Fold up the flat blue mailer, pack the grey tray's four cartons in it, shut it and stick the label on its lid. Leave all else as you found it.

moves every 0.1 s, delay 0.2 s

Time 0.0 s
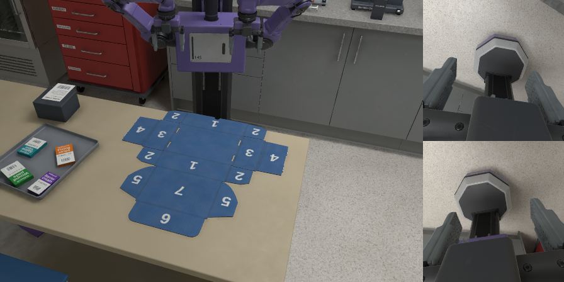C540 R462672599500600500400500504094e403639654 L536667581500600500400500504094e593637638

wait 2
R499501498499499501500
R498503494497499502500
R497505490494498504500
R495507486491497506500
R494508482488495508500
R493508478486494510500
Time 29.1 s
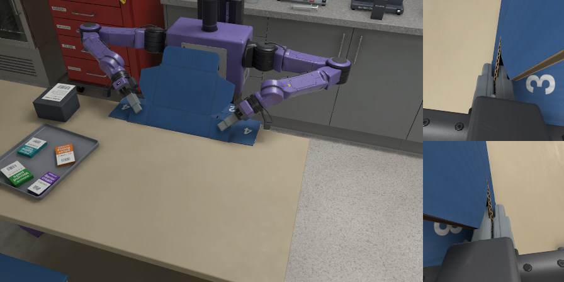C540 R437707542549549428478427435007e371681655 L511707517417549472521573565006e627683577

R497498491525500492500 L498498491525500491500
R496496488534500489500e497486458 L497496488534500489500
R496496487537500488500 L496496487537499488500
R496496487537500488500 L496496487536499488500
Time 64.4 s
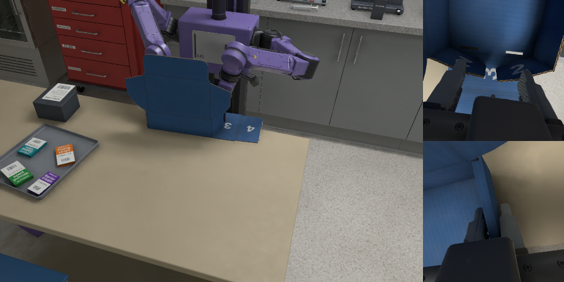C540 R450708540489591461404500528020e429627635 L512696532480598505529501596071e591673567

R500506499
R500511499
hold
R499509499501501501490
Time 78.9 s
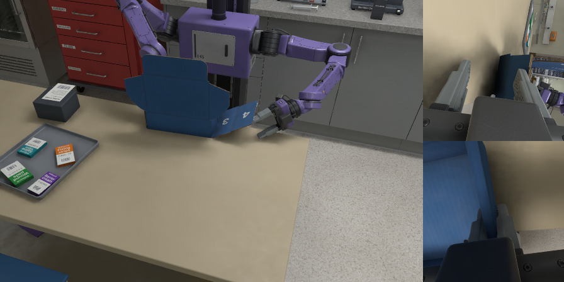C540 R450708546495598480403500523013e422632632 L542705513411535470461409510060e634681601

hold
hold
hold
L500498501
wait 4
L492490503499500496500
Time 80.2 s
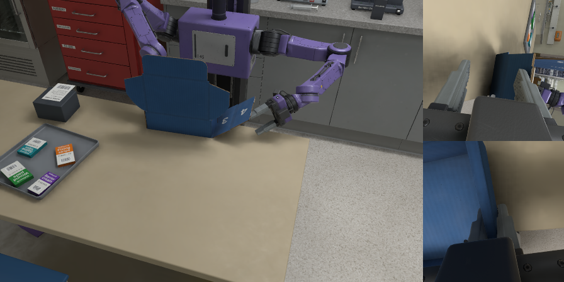C540 R450708546495598480403500523013e422632632 L537699514414540469455412511064e633678600

L471476507499500495500e491487488
L468480508e489487486
R500502500 L465484508499500499504
L463490509
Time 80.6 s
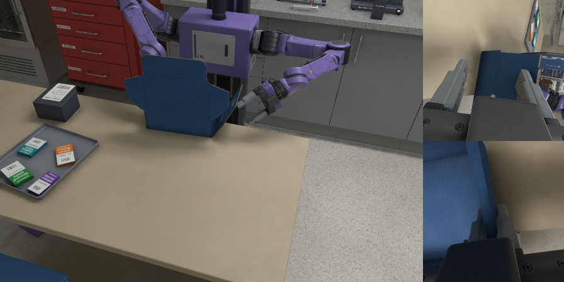C540 R450708546495598480403500523013e422633632 L527690517417546468448415512067e630673595

L463494509500500501504
L462499509501500503500
R500503500 L463504509501500503503
L467510508500500501500
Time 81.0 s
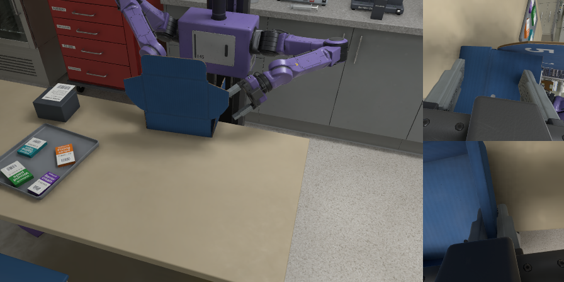C540 R450708546495598480403500523013e422633632 L512688520417545468450414511078e625668590

L473514507498501496506
L479513505497501487500e481479489
L484509504495501478500e475469490
L488507502494500473500e470462492
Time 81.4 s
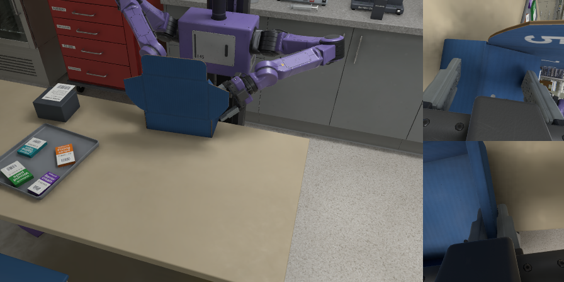C540 R450708546495598480403500523013e422633632 L504691523419548468446417513083e619663586

L491507501493500471500e466460494
L493508500493499470500e463462495
L494509501493499470503
L496513500493500470503
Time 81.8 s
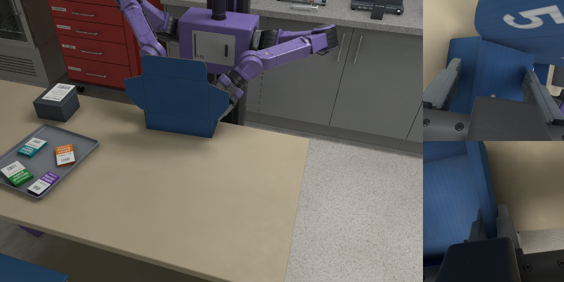C540 R450708546495598480403500523013e422633632 L500694523442572462419445519083e607649583

L498516500493500470492
L502519499493500471500
L505521498494500472486
L510524497495500477500e468489499
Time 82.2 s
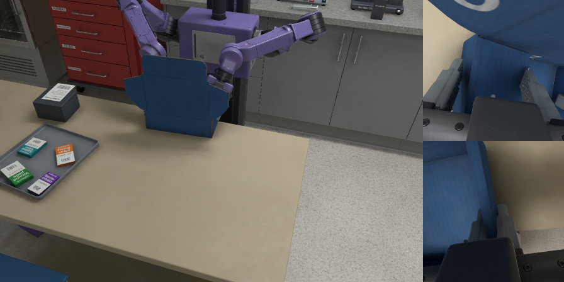C540 R450708546495598480403500523013e422633632 L499700524471584455405479523067e592638583

L513525497497500483473e480497497
L514522497501500489500
L510515500505500494490
L510510499507500496492
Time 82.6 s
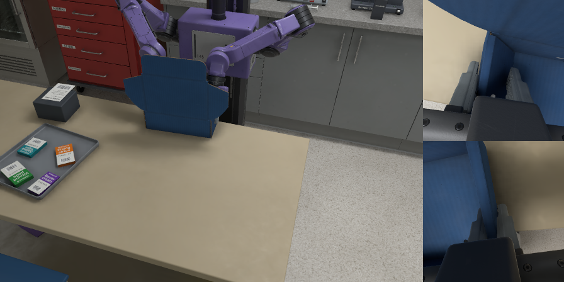C540 R450708546495598480403500523013e422633632 L503707523487587453403498523038e583636582

L509510501508500497490
L508509500506500498469
L507508499
hold
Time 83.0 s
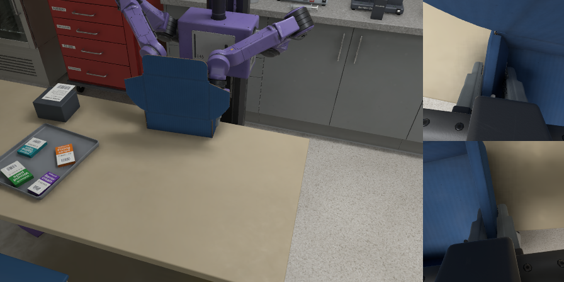C540 R450708546495598480403500523013e422633632 L505708523488591459403498523024e584637581

L503507499
L502504499
R499503499 L501500499
L501499499
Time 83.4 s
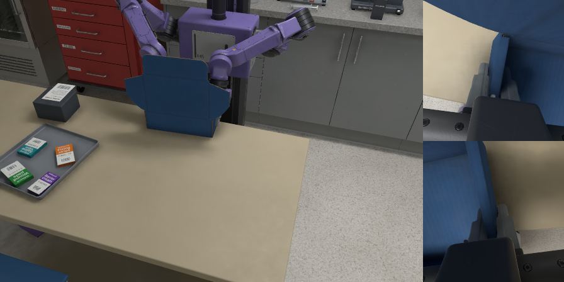C540 R450708546495598479403500523013e422633632 L506708523489591460403498523015e584637581

hold
hold
hold
hold
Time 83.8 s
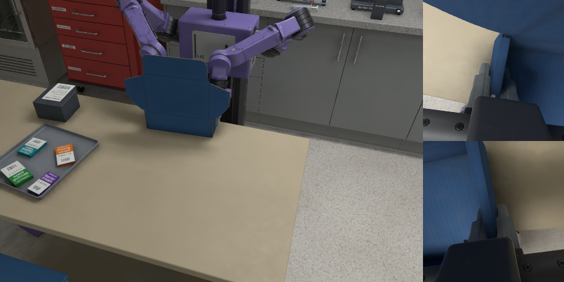C540 R450708546495598479403500523013e422633632 L506708523491591460403500523013e583637581

L500500500500500500508
hold
L500502500
L500507500
L500512500
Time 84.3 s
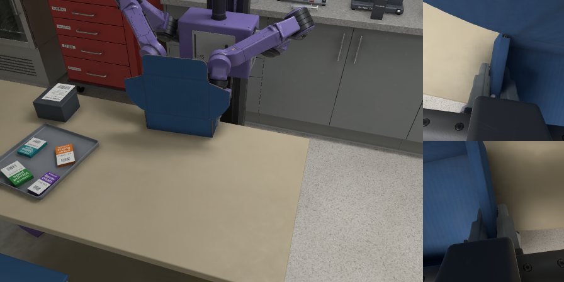C540 R450708546495598479403500523013e422633632 L506708523491591460403500523013e583637581

L500516500
L500520500e499507494
L500522499
L500520499
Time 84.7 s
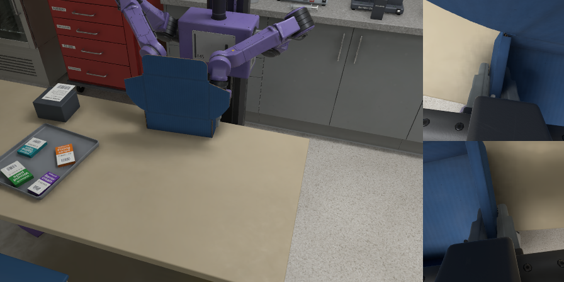C540 R450708546495598479403500523013e422633632 L506710523491591460403500523014e583637581

hold
hold
L500515498
hold
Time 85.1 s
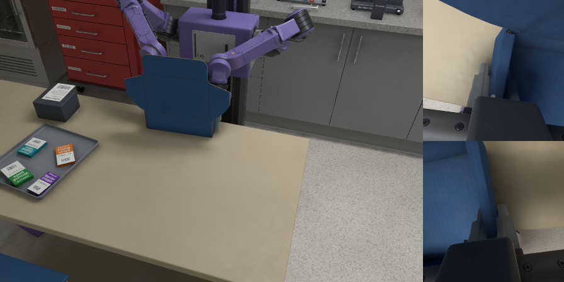C540 R450708546495598479403500523013e422633632 L506712523491592462403500523014e583638580

hold
R499503498500500500510 L500510498
R499503498500500500531 L500506497498500500492
L500502497
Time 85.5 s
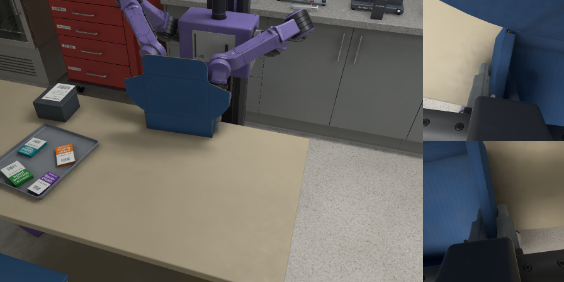C540 R450708546495598480403500523013e422633632 L506712524491592462403500523014e583638580

R500496499e498501501 L500498497
R501475504e498494508 L500498498
R502452510500499500500e499487517
R501437516498495500500e496482526 L500498501
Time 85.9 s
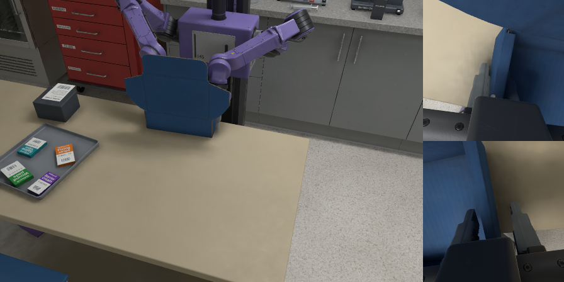C540 R450707546495598480403500523044e421633633 L506712523491591461403500523013e583638580

R499437520496489499500e488486531 L500498501500500500500
R494449523492480498500e472496537
R489463525490472497500
R486472527487467496500
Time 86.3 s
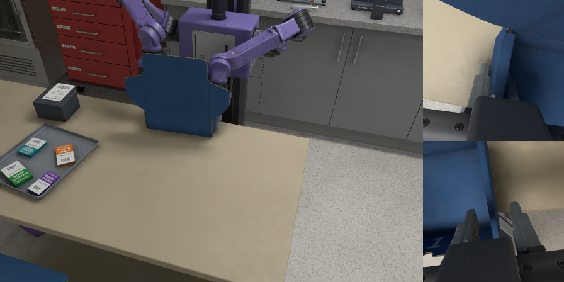C540 R450687552498597476401501515044e417628644 L506711523491591460403500523013e583638581

R485474527487465496500
R486474528486464496500
R486475527487464497500
R487475528487464497500
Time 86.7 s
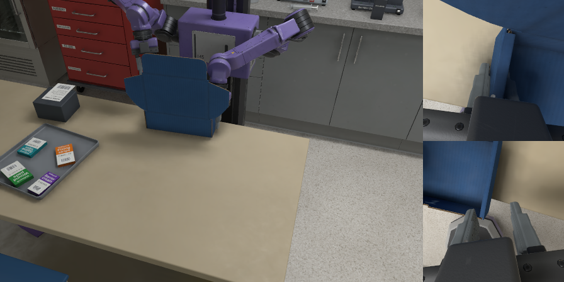C540 R445676561514592463403505474044e400635659 L506711523491591461403500523013e583638581

R487476527487467497500
R491484519491477497500
R496493509
R500499502
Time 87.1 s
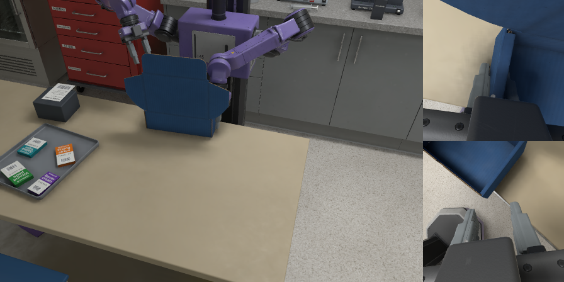C540 R440666572536583458425500434044e390647669 L506711523491591461403500523013e583638580

hold
hold
hold
R500496500e499498498 L500496500e501497499
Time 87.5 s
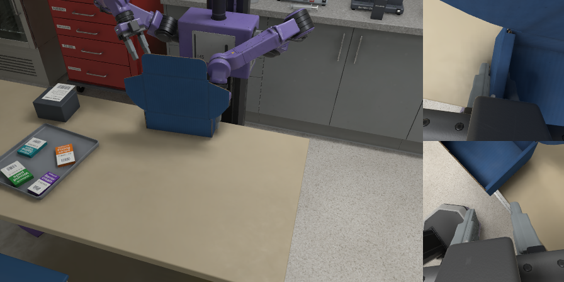C540 R440666572538583459427500432044e390647669 L506711523491591461403500523013e583638580

R500489500e498491498 L500489500e501490499
R500479500e499482498 L500479500e501481500
R500472501e501475499 L500472501e501475501
R500470501e501473499 L500469501e501473502
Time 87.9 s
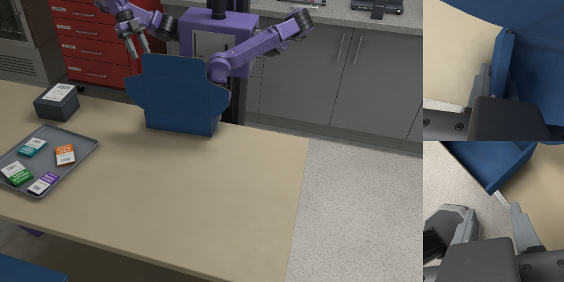C540 R440664572538583459427500432044e390644669 L506709523491591461403501523013e583635580

R501471500e501473499 L500471500e501474501
R501475500e500475499 L500474500e500475500
R500476500e500475500 L500476500e500476500
R500476500e500476500 L500475500e501476500
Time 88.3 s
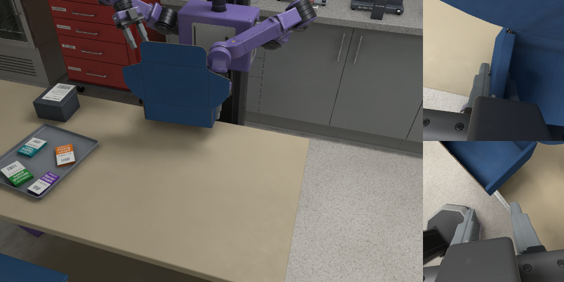C540 R440652572538583459427500432044e390635668 L506697523491591460403501523013e583625581

R500476500e500476500 L500475501e501476500
R500478500e499477500 L500477501e501476499
R500484500e498480501 L500484500e500479498
hold
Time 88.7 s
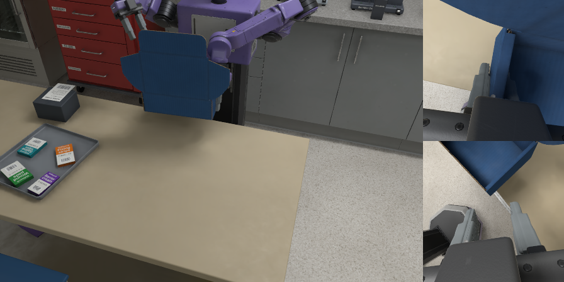C540 R440644572538583459427500432044e390626668 L506689523491591461403501523013e583616581

hold
hold
hold
hold
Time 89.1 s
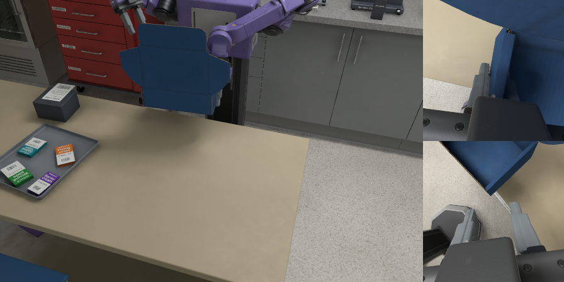C540 R440641572538583459427500432044e390623669 L506687523491591461403501523013e583613580

hold
B497500494
B490500480
L499499502 B482501462
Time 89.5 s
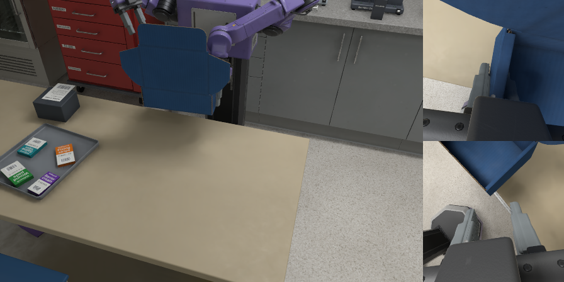C540 R439641573538583459426500433044e390623669 L505687523491592461403500524013e583613580

R499499505 B474501446
B469502436
R499499504 L499498502 B466502431
B466502432
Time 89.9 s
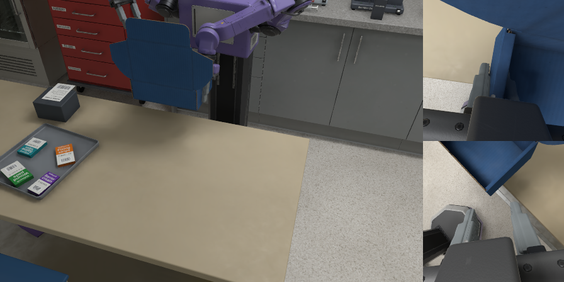C540 R428641598531583453416500445044e394623696 L485687538485591463408501539013e573613581

L500500499 B469502440
B476501451
L501500499 B484501467
R500501497 B493500485
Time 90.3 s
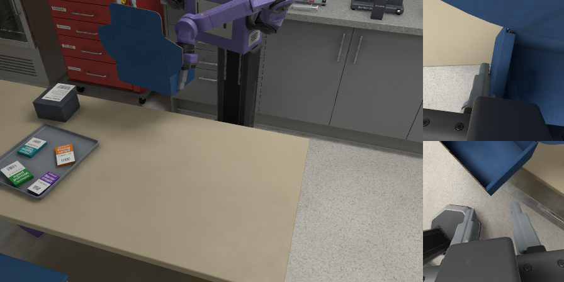C540 R422641625523583449408500460044e405623729 L468686556479591465416501554013e561613584

L501502497501500501500 B503500494
R501501496 L501501497 B514500494
B524500487
R498501498 B534500480
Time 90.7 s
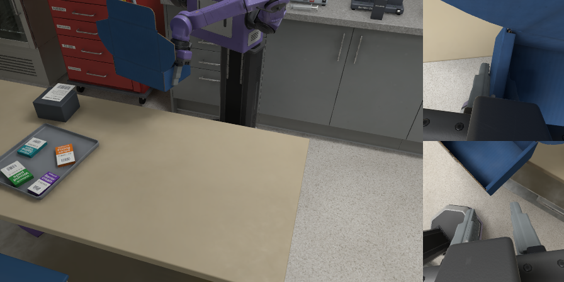C540 R420641625521583448408500462044e406623733 L465686555477591466417500556013e558613583

B544499475
B552499470
R498501499 L498501499 B559498467
B564498465
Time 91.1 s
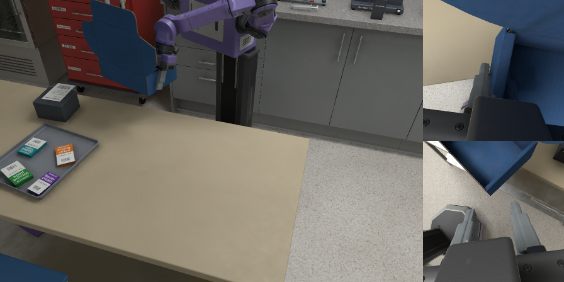C540 R403641618517583447405500469044e399623727 L442686546475591468421500561013e540613568

B569498463
B571498462
B572497461
B571497461
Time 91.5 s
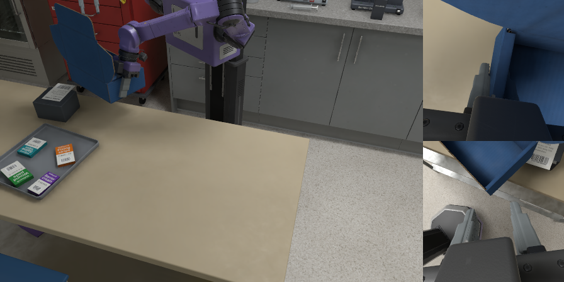C540 R377641611512583446402500479044e385623720 L408687534472591471428500570013e509613547

B569498464
B565498467
B559498468
B552498471
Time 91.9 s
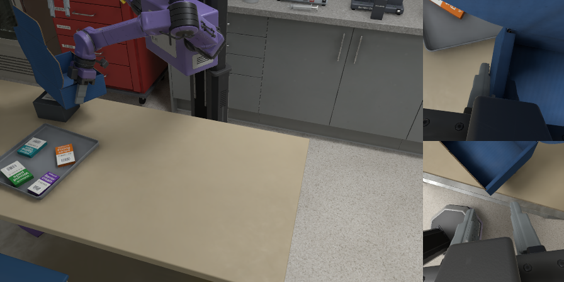C540 R353641606507583445401500488044e370623714 L378687527469591474435500576013e474613528

B544499477
B535499483
R503499500 L503498500 B524499488
L503498500 B514499493
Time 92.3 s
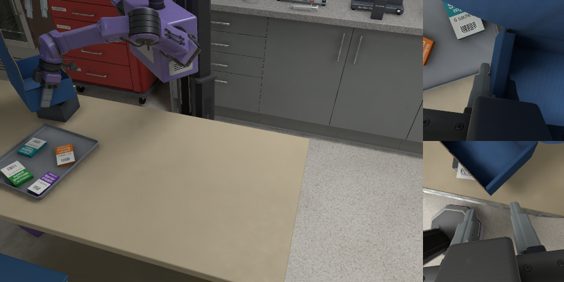C540 R335642605503583444400500495044e359623710 L354687524468592476441500580013e450613518

R503498501 B505500500
B500500508
B499500518
B499500528
